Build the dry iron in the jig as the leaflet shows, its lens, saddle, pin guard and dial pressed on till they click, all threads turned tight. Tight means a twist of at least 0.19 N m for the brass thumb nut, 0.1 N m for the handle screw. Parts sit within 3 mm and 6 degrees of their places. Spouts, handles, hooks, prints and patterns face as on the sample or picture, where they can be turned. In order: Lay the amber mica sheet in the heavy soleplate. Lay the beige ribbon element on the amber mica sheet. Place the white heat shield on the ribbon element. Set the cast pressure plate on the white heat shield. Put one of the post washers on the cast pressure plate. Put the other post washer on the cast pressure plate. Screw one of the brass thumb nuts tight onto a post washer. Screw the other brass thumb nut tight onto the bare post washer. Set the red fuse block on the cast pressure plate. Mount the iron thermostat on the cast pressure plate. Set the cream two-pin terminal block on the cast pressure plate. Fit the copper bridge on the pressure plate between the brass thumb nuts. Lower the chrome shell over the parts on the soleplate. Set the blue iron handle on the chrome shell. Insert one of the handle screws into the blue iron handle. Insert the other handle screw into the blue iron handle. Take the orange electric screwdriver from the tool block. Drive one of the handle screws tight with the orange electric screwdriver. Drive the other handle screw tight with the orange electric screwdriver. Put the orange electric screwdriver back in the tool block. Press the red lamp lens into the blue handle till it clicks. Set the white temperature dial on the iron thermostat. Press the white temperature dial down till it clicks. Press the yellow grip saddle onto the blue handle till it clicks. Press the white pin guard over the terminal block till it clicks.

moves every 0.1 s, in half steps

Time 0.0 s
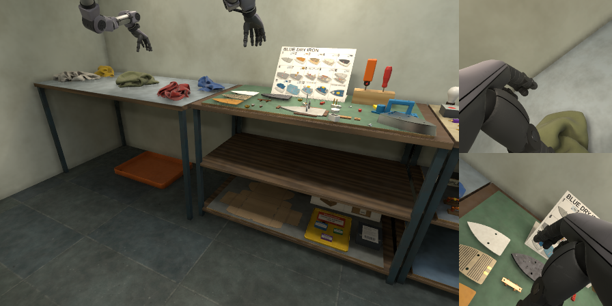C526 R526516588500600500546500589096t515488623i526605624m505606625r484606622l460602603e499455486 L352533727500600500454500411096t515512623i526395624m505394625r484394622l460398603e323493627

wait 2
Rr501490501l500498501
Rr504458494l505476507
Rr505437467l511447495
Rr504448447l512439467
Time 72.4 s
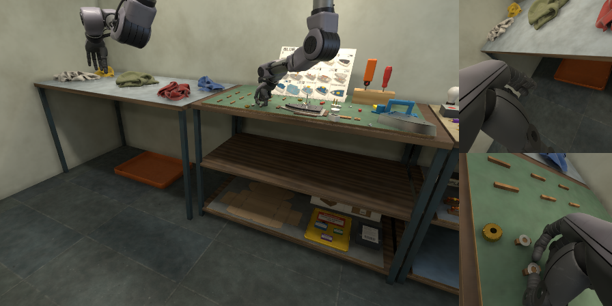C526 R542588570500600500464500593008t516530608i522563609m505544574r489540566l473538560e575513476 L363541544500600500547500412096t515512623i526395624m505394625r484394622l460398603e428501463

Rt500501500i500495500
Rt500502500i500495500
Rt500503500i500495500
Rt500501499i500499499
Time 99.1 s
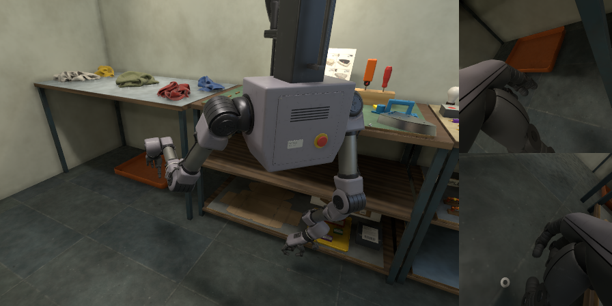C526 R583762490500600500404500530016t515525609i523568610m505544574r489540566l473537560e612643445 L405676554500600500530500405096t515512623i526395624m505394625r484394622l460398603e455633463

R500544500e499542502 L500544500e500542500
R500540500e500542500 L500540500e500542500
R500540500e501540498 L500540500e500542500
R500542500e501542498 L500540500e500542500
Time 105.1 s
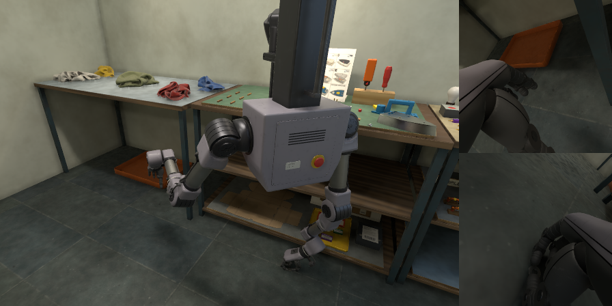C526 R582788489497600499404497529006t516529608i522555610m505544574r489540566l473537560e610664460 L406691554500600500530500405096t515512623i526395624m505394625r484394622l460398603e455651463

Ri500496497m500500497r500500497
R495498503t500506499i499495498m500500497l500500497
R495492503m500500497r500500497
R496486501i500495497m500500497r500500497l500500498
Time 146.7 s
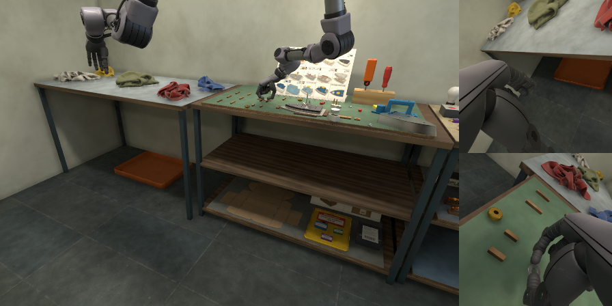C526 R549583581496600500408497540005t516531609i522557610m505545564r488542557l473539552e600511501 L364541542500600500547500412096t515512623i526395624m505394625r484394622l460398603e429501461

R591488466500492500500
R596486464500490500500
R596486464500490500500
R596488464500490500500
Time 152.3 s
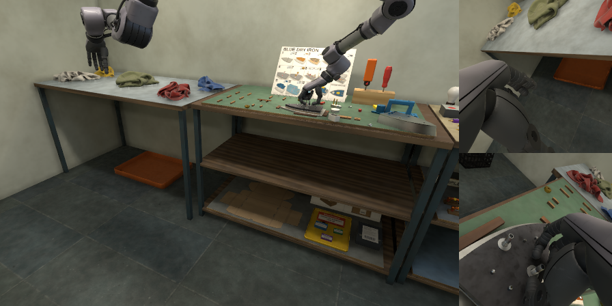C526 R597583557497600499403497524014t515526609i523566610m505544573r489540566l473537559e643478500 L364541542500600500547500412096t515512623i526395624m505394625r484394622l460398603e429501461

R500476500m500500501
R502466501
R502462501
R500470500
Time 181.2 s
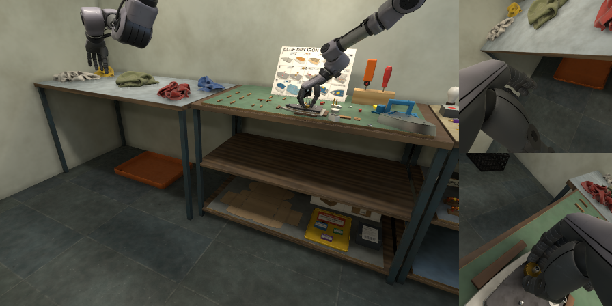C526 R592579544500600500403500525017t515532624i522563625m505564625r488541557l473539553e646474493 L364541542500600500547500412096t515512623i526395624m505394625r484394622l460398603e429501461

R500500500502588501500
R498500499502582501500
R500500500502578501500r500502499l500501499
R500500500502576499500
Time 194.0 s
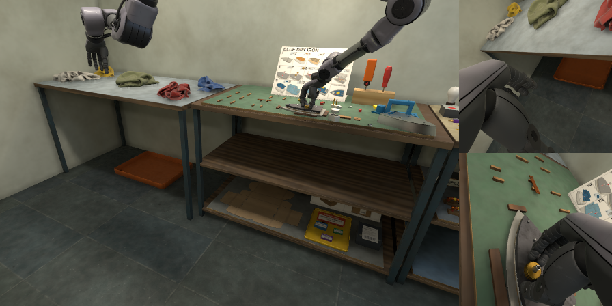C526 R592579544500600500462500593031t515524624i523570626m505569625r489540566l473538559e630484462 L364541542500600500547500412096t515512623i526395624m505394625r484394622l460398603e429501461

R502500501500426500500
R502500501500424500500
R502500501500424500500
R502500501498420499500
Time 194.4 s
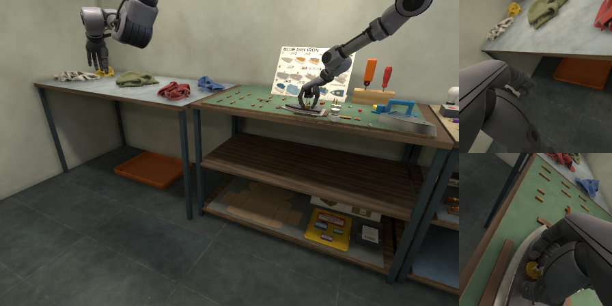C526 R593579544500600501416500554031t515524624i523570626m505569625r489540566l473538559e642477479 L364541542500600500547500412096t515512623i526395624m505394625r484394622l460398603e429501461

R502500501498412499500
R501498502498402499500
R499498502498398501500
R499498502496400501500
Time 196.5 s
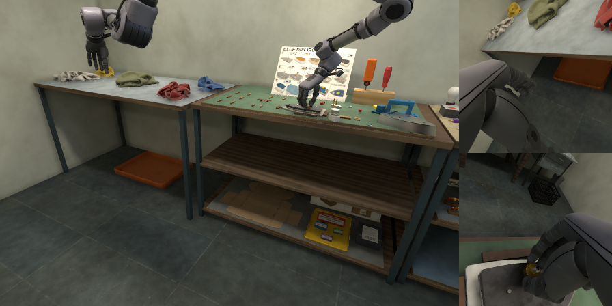C526 R593579544500600500404500471017t515531624i522563625m505564625r489540561l473538556e642480500 L364541542500600500547500412096t515512623i526395624m505394625r484394622l460398603e429501461

R501502498500594500500t501509497i500495498m500495498r500500497l500500498
R501502498500600500500t501511497m500494498l500501498
R499502498502602501500t501512496i499493498r500501497l500501498
R498500499502592501500m500493497l500501498
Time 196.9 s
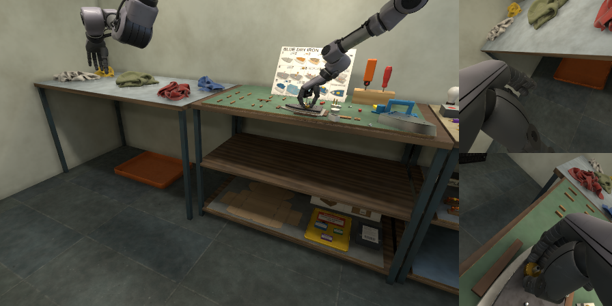C526 R592579544500600500408500539017t514532624i522563625m505564625r488541558l473538553e645474489 L364541542500600500547500412096t515512623i526395624m505394625r484394622l460398603e429501461

R498500499502584501500t502511497r500501498l500501498
R500500500502578501500r500501498
R500500500502574499500l500501499
R498500499502574499500
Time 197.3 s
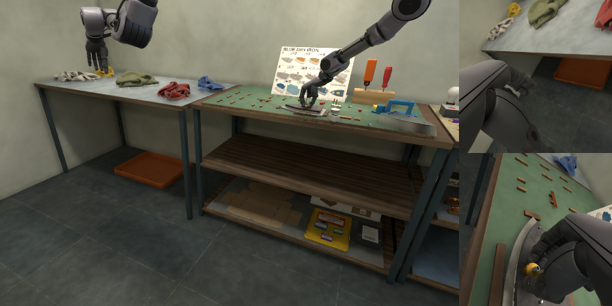C526 R592579544500600500443500582017t515531624i522563625m505564625r488542556l472540551e635481468 L364541542500600500547500412096t515512623i526395624m505394625r484394622l460398603e429501461

R498500499502574499500
R498500501501574498500
R498502501501578498500
R499502502501588498500
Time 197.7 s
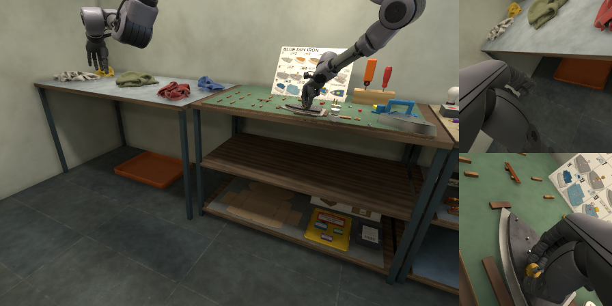C526 R592579544500600500495500600017t514531624i522562625m505564625r488542556l472540551e623487458 L364541542500600500547500412096t515512623i526395624m505394625r484394622l460398603e429501461

R500500500502592501500
R500500500502584501500
R500500500501566498500
R502500501499536498500
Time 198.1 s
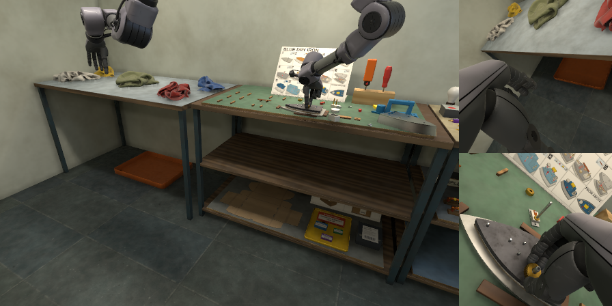C526 R591579545500600501547499588017t513531624i522562625m505564625r488542556l472540551e608495454 L364541542500600500547500412096t515512623i526395624m505394625r484394622l460398603e429501461

hold
R502500499500502500500t505512497r500501500
hold
hold
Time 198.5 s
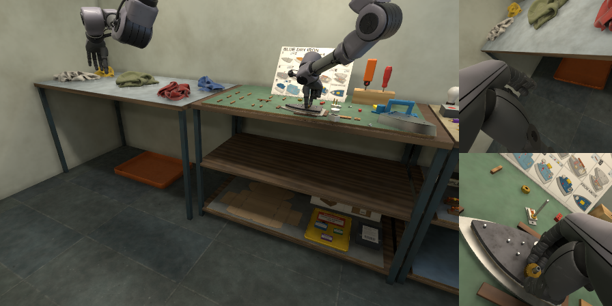C526 R592579545500600501549499587017t513531624i522562625m505564625r488543556l472540551e606496454 L364541542500600500547500412096t515512623i526395624m505394625r484394622l460398603e429501461

R500500500500518500500t506516495i499492498m500491497
R502500501500540500500t507528488i499486495m500486494r500500501
R500500500500562500500t508537481i498481492m500481491
R502500501500574500500t508537481
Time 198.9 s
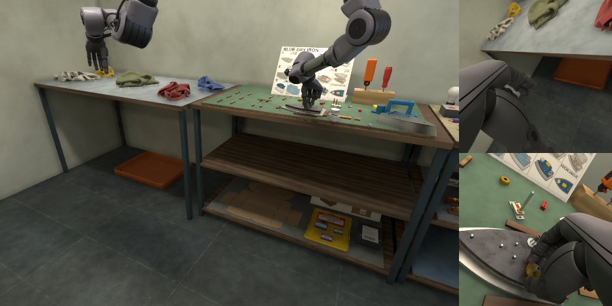C526 R592579545500600501574499567015t512533623i522562625m505563625r488543557l472540551e600500455 L364541542500600500547500412096t515512623i526395624m505394625r484394622l460398603e429501461

R502500501498580499500t509538481i498480491m500480490r500500499
R502500501498580499500i498480492
R502500499498570499500t512538481
R502500499498552499500
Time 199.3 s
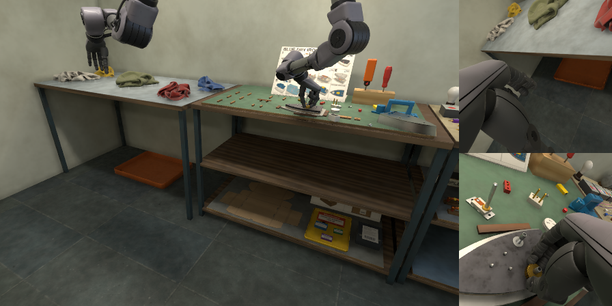C526 R592579545500600501598500521015t510532623i522560625m505563625r488543556l472540551e591507464 L364541542500600500547500412096t515512623i526395624m505394625r484394622l460398603e429501461

R501500496498532499500
hold
Rt515538481i499483493
hold
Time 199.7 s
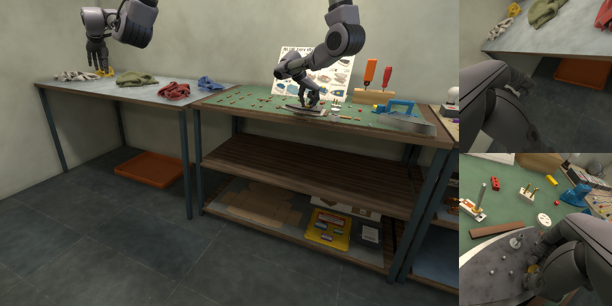C526 R592579546500600501599500512013t517534624i522559624m505564625r488543556l472540551e590508467 L364541543500600500547500412096t515512623i526395624m505394625r484394622l460398603e429501461

Rt504527488i499488495m500484493
Rt497506498i500496499m500494498
Rt493482507i500503501m500503501
Ri500503501m500504501
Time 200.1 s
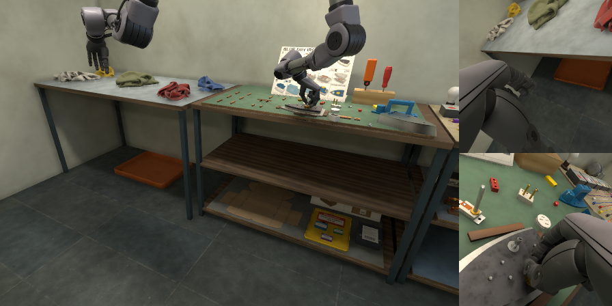C526 R593579546500600501599499512000t525549618i521559624m505562625r488543556l472540551e590508467 L365541543500600500547500412096t515512623i526395624m505394625r484394622l460398603e429501461

Rt493482506i500503500
Rt492483505m500503500
Rt491481504i500504500m500504500
Rt490475504i501507501m500507500r500499503l500499502
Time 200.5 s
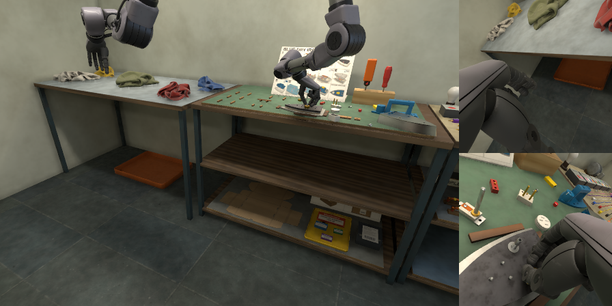C526 R592578546500600501599499511008t523541620i522562624m505567625r488543556l472540551e590508467 L365541543500600500547500412096t515512623i526395624m505394625r484394622l460398603e429501461

Rt488472504i501507501m500505500r500498506l500499504
Rt487473503m500502500r500498508l500499504
R500502500500496500500t496493501i500503500m500499500l500499505
R501498504500480500500t502505500r500499504l500499504
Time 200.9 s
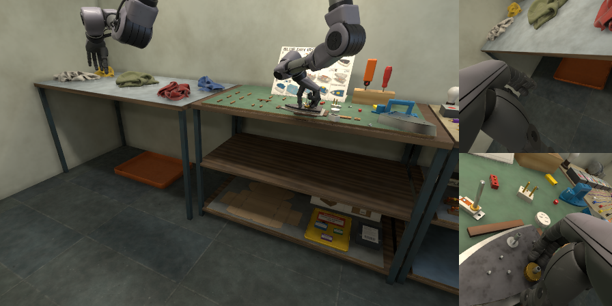C526 R592579545500600500599500514039t511515624i522568625m505570625r489540564l473538557e590508466 L364541542500600500547500412096t515512623i526395624m505394625r484394622l460398603e429501461

R498498499500462500500t504509500l500499504
R497500495500444500500t503507500r500500502
R499500498502432501500
R502500501502436501500t501502500
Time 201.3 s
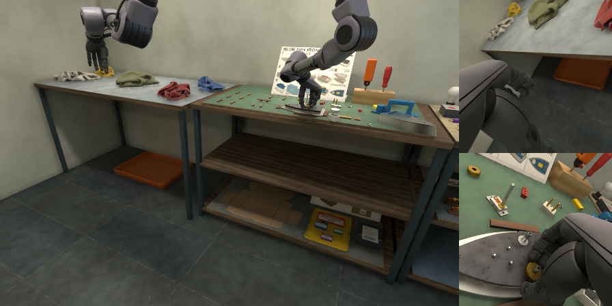C526 R591579545500600500588500547031t515523624i522569625m505569625r489540566l473537560e594504459 L364541542500600500547500412096t515512623i526395624m505394625r484394622l460398603e429501461

R502500501500450500500
R501500502500472500500
R500500500502490501500
hold
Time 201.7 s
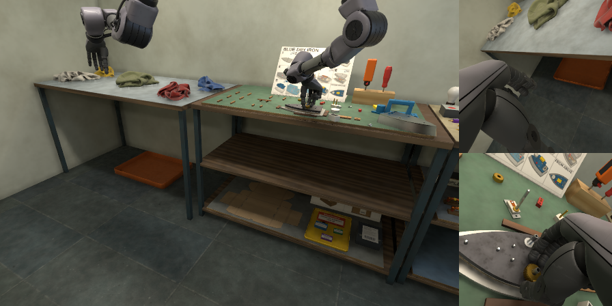C526 R592579545500600501574499567030t515524624i522569625m505569625r489540566l473537560e598501456 L364541542500600500547500412096t515512623i526395624m505394625r484394622l460398603e429501461

Rt500501500i500499500m500498500
R500500500t500505500i500496500m500495500
Rt500508500i499492500
Rt500504500i500496500m500495500
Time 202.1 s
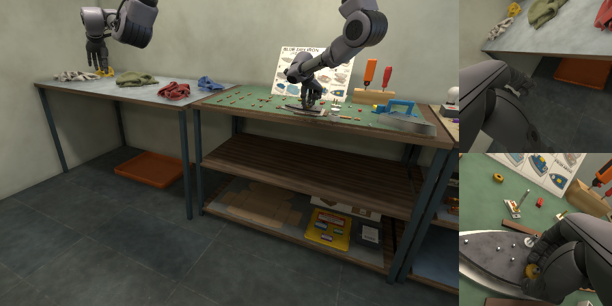C526 R592579545500600501574499567021t515529625i522564625m505565625r489540566l473537560e598501456 L364541542500600500547500412096t515512623i526395624m505394625r484394622l460398603e429501461

Ri500496500m500495500
Rt500499500i500496500m500498500
Rt501516495i499493498m500494497r500500499l500500499
Rt503531488i499487495m500488494r500500497l500500497
R500500500500502500500t505541480i499482492m500482491
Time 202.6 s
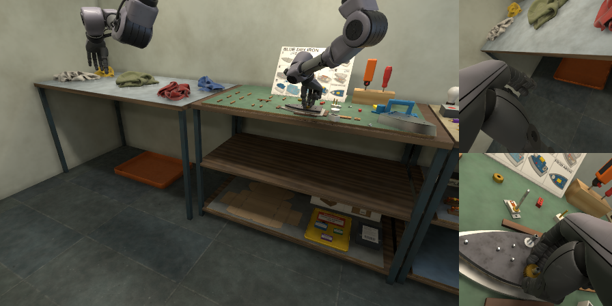C526 R592579545500600501575499567016t515531624i522561625m505563625r489540565l473538559e598501456 L364541542500600500547500412096t515512623i526395624m505394625r484394622l460398603e429501461

R502500501500518500500t504533486i499485494m500485493r500500497
R502500501500538500500t503527489i499488495m500487494r500500497l500500498
R501500502500556500500t504531487i499486495m500486493l500500498
R502500501498566499500t506533484i499485494m500484492r500500497l500500498
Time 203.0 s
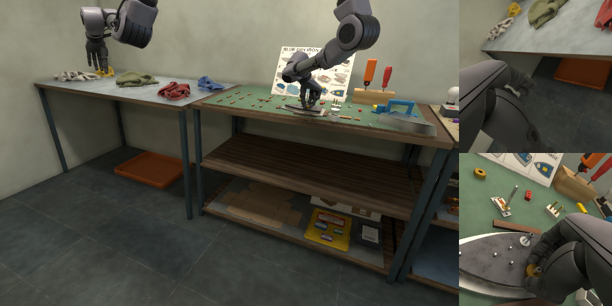C526 R592580545500600501585500552015t513531624i522560624m505563625r489540562l473538556e594504459 L364541542500600500547500412096t515512623i526395624m505394625r484394622l460398603e429501461

R502498501498564499500t509537482i499484494m500482491r500501497l500500498
R502498499498550499500t512538481i499484493m500481490l500501498
R503498497500528500500m500480490r500501497l500501498
R503500497500512500500t516538481l500501498
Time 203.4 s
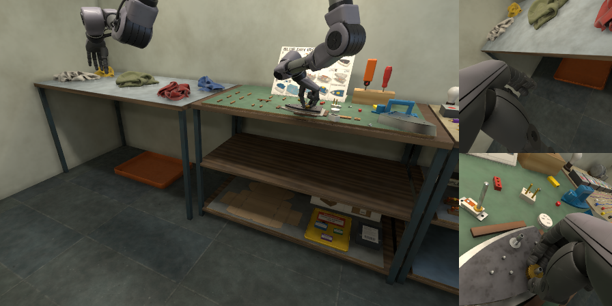C526 R592580545500600501599500513014t507532623i521559624m505564625r488541558l473538553e590508466 L364541543500600500547500412096t515512623i526395624m505394625r484394622l460398603e429501461

hold
Rt517538481r500501499l500501499
Rt514530488i499489496m500484493
Rt505511498i500496499m500494498
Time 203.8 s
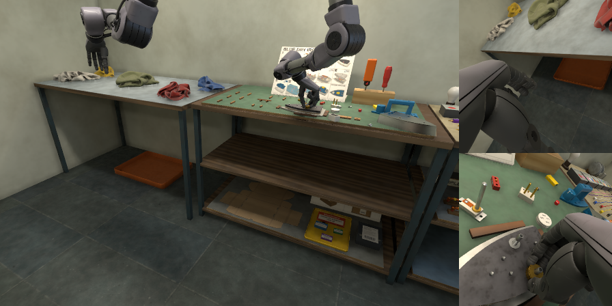C526 R592580545500600501599500513014t507532623i522559624m505564625r488542556l472539552e590508467 L364541542500600500547500412096t515512623i526395624m505394625r484394622l460398603e429501461

Rt499500500i500501500m500501500r500499501l500499501
Rt500499500
Ri500501500m500501500
Rt501500500i500501500m500501500
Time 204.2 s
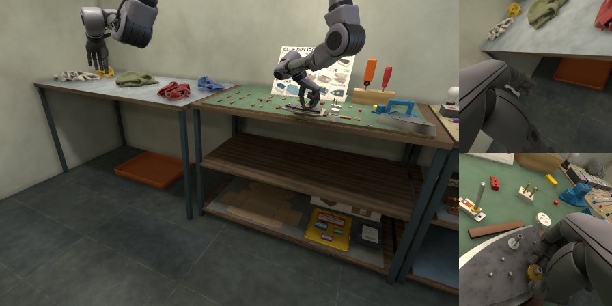C526 R592579545500600501599500512019t506529624i522561624m505565625r488541557l473538553e590508467 L364541542500600500547500412096t515512623i526395624m505394625r484394622l460398603e429501461

Rt501498500i500502500m500503500
Rt504494500i501507500m500505500r500499502l500500502
Rt507493500i501508500r500499505l500499504
Rt506496501m500501500r500499506l500499505
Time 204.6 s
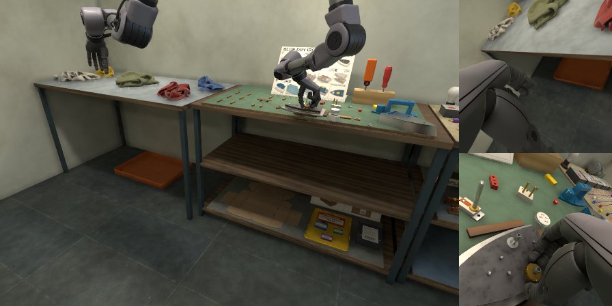C526 R592580545500600501599500512029t510524624i522567624m505570625r489540559l473538554e590508466 L364541542500600500547500412096t515512623i526395624m505394625r484394622l460398603e429501461

R499496502t504500501i500502501r500499506l500500504
R500486500r500500504l500500503
R500474500t502501500
R500462500r500500501
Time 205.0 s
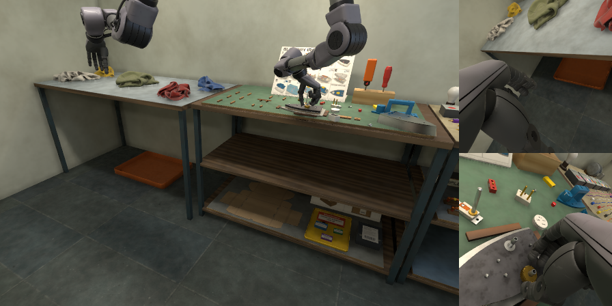C526 R592577545500600501599500512030t514524625i522569625m505569625r489540565l473538559e590508466 L364541542500600500547500412096t515512623i526395624m505394625r484394622l460398603e429501461

R499458502r500500501
R500468500
R500480500
R500490500
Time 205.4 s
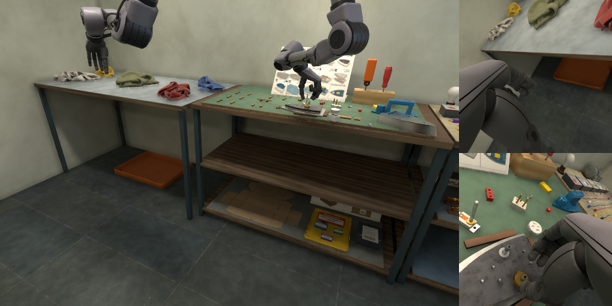C526 R592570545500600501599500512030t515524624i522569625m505569625r489540566l473537559e591507465 L364541542500600500547500412096t515512623i526395624m505394625r484394622l460398603e429501461

hold
hold
hold
R501490519t500498500i500502500m500502500
R503478540500502500500
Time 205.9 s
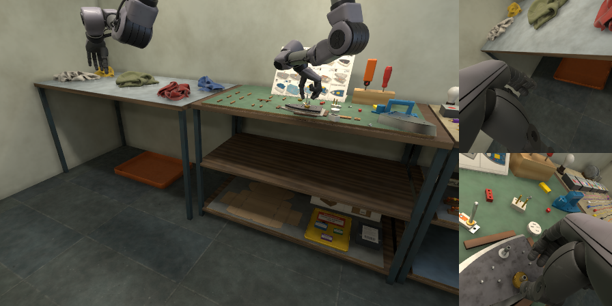C526 R592569546500600501599500512031t515524624i522569625m505569625r489540566l473537559e592507466 L364541542500600500547500412096t515512623i526395624m505394625r484394622l460398603e429501461

R504468570m500502500
R505466589500504500500
R506474606498504499500
R509486613498504499500
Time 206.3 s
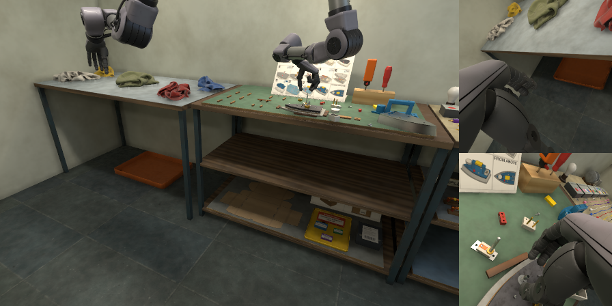C526 R593563564500600500600500510034t515522624i523571626m505571625r489540566l473537559e595511484 L364541542500600500547500412096t515512623i526395624m505394625r484394622l460398603e429501461

R507502612500504500500
R506518608500504500500
R506534593500504500500
R505544576
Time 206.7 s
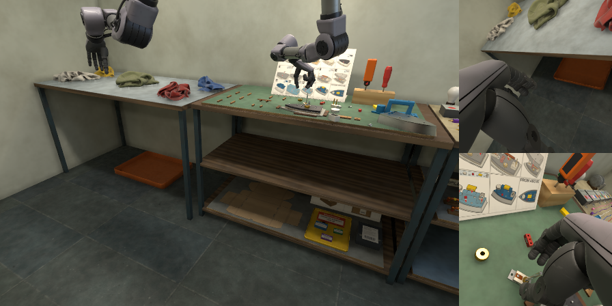C526 R595566586500600499600500507034t515522624i523571626m505571625r489540566l473537559e593512506 L364541542500600500547500412096t515512623i526395624m505394625r484394622l460398603e429501461

R504546557502502501500
R502542542502502501500
R502530528
R500518515
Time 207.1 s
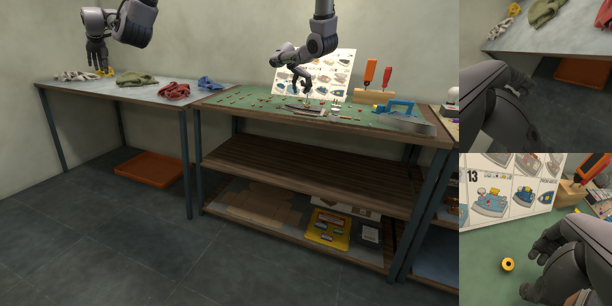C526 R596574596500600500600500505034t515522624i523571626m505571625r489540566l473537559e588512516 L364541542500600500547500412096t515512623i526395624m505394625r484394622l460398603e429501461

R500510506
R499504502
hold
R500500500
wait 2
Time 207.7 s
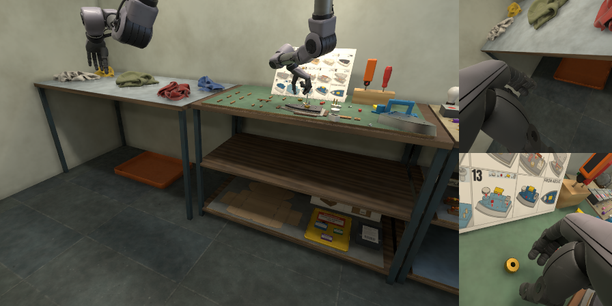C526 R596575597500600500600500505034t515522624i523571626m505571625r489540566l473537559e588512516 L364541542500600500547500412096t515512623i526395624m505394625r484394622l460398603e429501461

R505510512
R510520522
R513526527
R510530524499502498500
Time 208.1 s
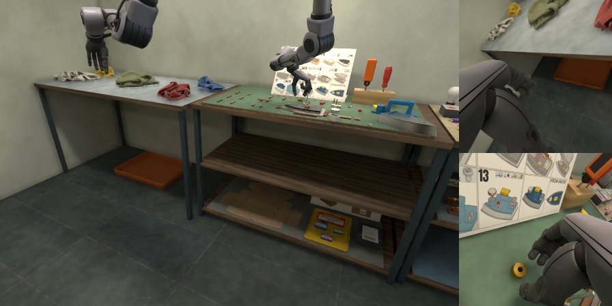C526 R598579601500600500600500505034t515522624i523571626m505571625r489540566l473537559e586511520 L364541542500600500547500412096t515512623i526395624m505394625r484394622l460398603e429501461

R505530512
R501526504500500500500
R502520501
R502516501
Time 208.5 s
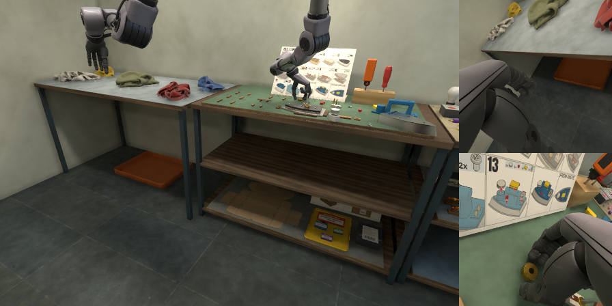C526 R599585602500600499600500505034t515522624i523571626m505571625r489540566l473537559e584510524 L364541542500600500547500412096t515512623i526395624m505394625r484394622l460398603e429501461

hold
hold
hold
Rt500504500i500496500m500497500
Rt500508500i499493500m500493500
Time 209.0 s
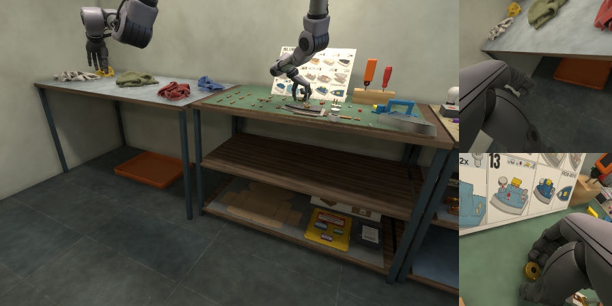C526 R599586602500600499600500505033t515523624i523570626m505571625r489540566l473537559e583510524 L364541542500600500547500412096t515512623i526395624m505394625r484394622l460398603e429501461

Rt500510500i499490500m500490500
Rt500510500i499494500
Rt500504500i499494500m500495500
Rt501503499i500497499m500499499
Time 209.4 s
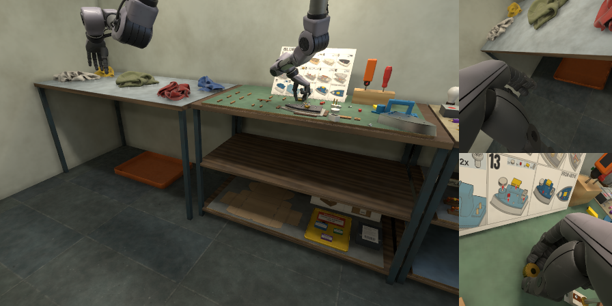C526 R599585602500600500600500505018t515530625i522563626m505563626r489540566l473537559e583510524 L364541542500600500547500412096t515512623i526395624m505394625r484394622l460398603e429501461

Rt501508497i500495498m500496498r500500498l500500498
Rt502515495i500493497m500494497r500500497
R500496500l500500497
R500486500t501515496i499492498m500493498r500500497
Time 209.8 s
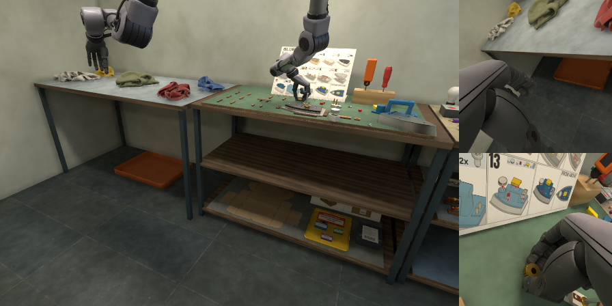C526 R599585602500600499600500505017t515531624i522563625m505563625r489540563l473537557e583510524 L364541542500600500547500412096t515512623i526395624m505394625r484394622l460398603e429501461

R500474500t501514496m500493497r500500497l500500498
R500466500l500500498
R500470500r500500497l500500498
R500478500
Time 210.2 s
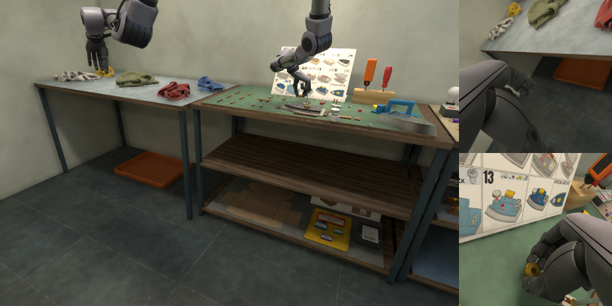C526 R599579602500600500600500505016t515531624i522562626m505562625r489540560l473537554e586510522 L364541542500600500547500412096t515512623i526395624m505394625r484394622l460398603e429501461

R500488500r500501497l500501498
hold
R500498500
Rr500501499l500501499
hold
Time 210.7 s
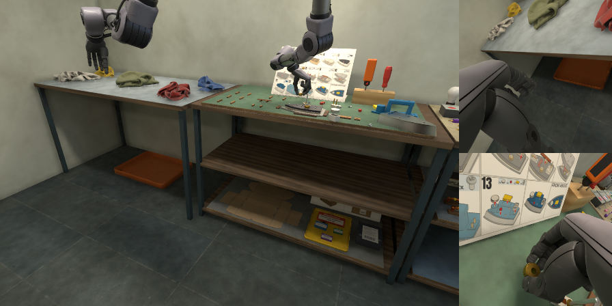C526 R599578602500600500600500505016t515531624i522562626m505562625r488541557l473539552e586510522 L364541542500600500547500412096t515512623i526395624m505394625r484394622l460398603e429501461

hold
R499494496500488500500r500501499l500501499
R499486489500474500500
R499480483500456500500
